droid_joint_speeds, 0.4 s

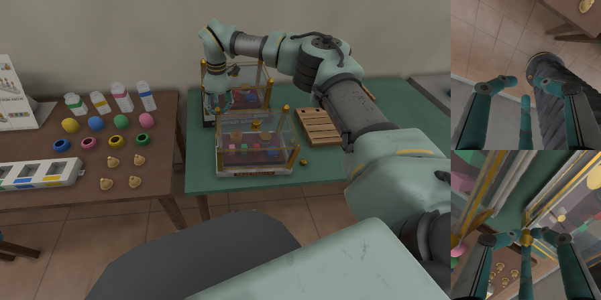R joints 90 24 -95 62 -120 103 11, 624 -191 171, 0 0 -100, -100 10 0, 19, tips 0 -16 146, 15 9 146, -15 10 146. L joints 121 78 -106 138 -114 116 -27, 299 344 273, 0 0 -100, 67 -74 0, 34, tips 0 25 146, 21 -13 147, -22 -13 147. Torso joints 407. Base. Camera 94 -26 636, 58 -21 -79, -34 -94 0

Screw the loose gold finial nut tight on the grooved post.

[-0.11, 0.00, 0.24, 0.00, -0.27, 0.18, 1.97, 0.97, 0.000, 0.000, 0.000, 0.000, 0.000, 0.000, 0.000, 0.000, 0.000, 0.01, 0.00, 0.00, 0.00, 0.00, 0.01, -0.01, 0.76, 0.000, 0.000, 0.000, 0.000, 0.000, 0.000, 0.000, 0.000, 0.000, -0.003, 0.000, 0.000, 0.000]
